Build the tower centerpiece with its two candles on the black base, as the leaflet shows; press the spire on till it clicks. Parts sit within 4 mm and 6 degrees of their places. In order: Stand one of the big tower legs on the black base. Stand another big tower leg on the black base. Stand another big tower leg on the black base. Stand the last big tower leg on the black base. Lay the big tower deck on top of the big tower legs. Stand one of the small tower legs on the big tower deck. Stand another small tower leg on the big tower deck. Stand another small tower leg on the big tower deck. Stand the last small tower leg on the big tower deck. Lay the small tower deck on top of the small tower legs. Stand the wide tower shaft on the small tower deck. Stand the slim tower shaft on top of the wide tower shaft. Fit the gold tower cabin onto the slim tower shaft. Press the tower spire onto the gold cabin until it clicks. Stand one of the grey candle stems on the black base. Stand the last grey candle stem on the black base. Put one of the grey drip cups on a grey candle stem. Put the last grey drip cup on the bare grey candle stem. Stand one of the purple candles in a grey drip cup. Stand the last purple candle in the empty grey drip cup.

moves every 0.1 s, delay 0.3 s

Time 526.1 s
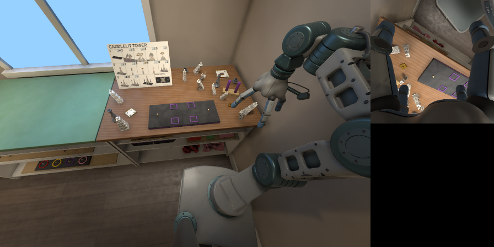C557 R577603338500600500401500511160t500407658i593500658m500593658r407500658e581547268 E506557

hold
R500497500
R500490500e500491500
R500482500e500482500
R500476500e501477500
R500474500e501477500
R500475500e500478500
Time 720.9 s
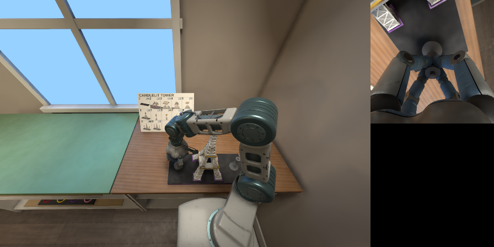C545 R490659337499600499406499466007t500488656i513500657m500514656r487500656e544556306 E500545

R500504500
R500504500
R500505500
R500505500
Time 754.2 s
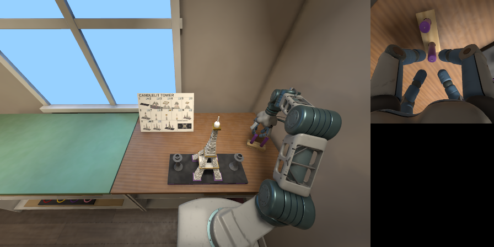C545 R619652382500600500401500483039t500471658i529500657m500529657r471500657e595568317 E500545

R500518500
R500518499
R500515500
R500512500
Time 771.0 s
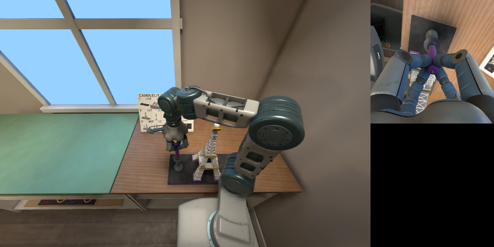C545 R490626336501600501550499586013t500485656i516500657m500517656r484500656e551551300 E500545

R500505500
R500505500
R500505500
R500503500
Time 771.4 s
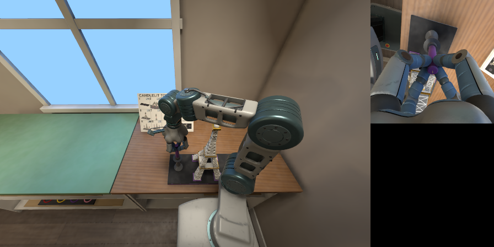C545 R490629336501600501550499586013t500485656i516500657m500517656r484500656e551551300 E500545

hold
hold
Rt500511494i482500490m500481489r519500489
Rt500499500i501500500m500500501r501500500
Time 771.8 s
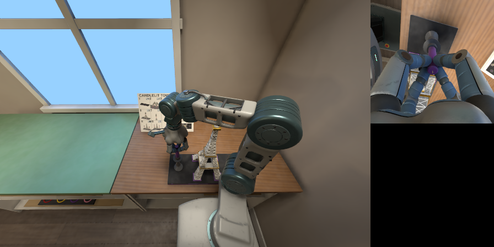C545 R490630337501600501550499586014t500484656i516500657m500517657r484500657e551551300 E500545

Rt500498500i502500500m500502500r498500500
Rt500496500i504500500m500504500r496500500
R500501500t500493500i507500500m500507500r493500500
Rt500492500i507500500m500508500r492500500
Rm500504500r495500500
Rm500501500
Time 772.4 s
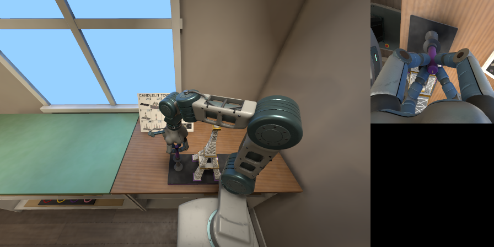C545 R490630337501600501550499586022t500480657i520500657m500521657r480500657e551551300 E500545

R500495500
R500485500
R496477498t500487500i513500500m500513500r486500500
R490473496i514500500m500514500
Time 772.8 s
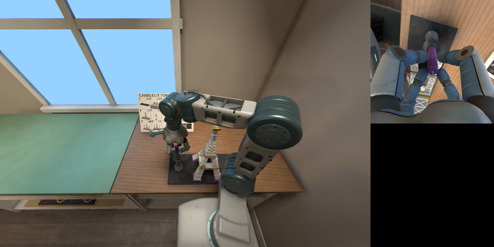C545 R490629336501600501550499586032t500474657i526500657m500525657r475500657e551551300 E500545

R478477493499500500500
R463488488r495500500
R453497484
R451501482
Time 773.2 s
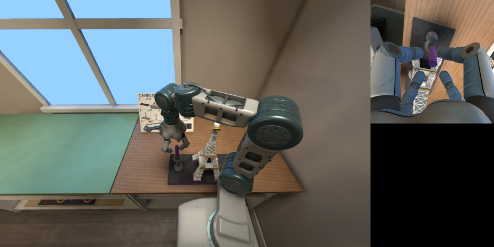C545 R483619334500600500550499586057t500462657i538500657m500538657r462500657e548551301 E500545

R452501483500501501500
R453500483
R453500483e461507505
R455500484
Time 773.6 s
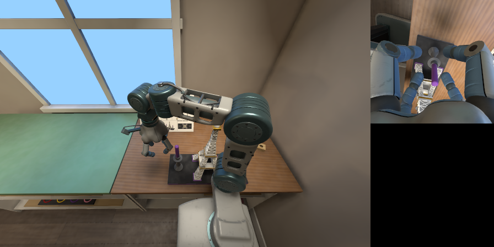C545 R465619328501600500551499586059t500461657i539500657m500539657r461500657e533551304 E500545

R461501486
R467503488
R477507492
R489512497
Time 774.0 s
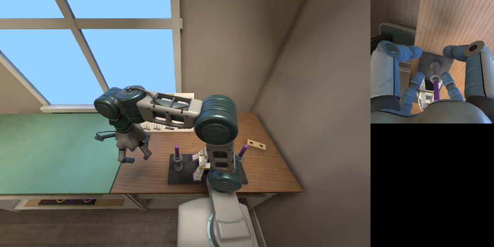C545 R446619321501600500551500586059t500461657i539500657m500539657r461500657e516554305 E500545

R497511499
hold
R501501500
R501500500
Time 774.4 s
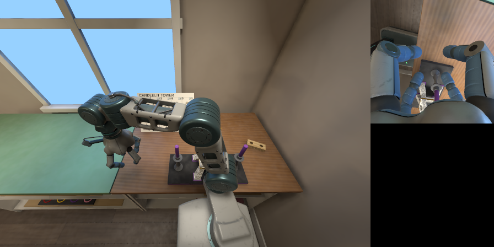C545 R439623319500600500551500586059t500461657i539500657m500539657r461500657e510556305 E500545

hold
hold
hold
hold
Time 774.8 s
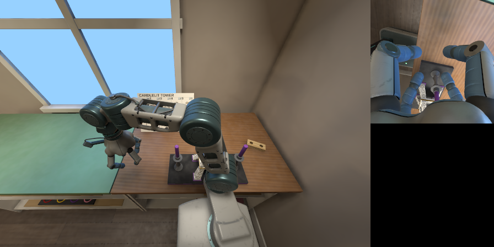C545 R439623319500600500551500586059t500461657i539500657m500539657r461500657e510556305 E500545

hold
hold
hold
hold
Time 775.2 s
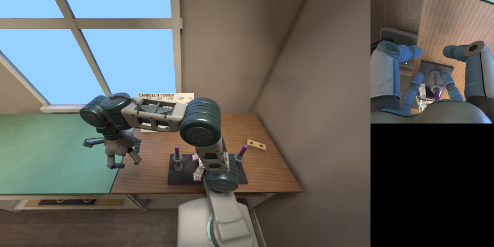C545 R439623319500600500551500586059t500461657i539500657m500539657r461500657e510556305 E500545

hold
hold
hold
hold
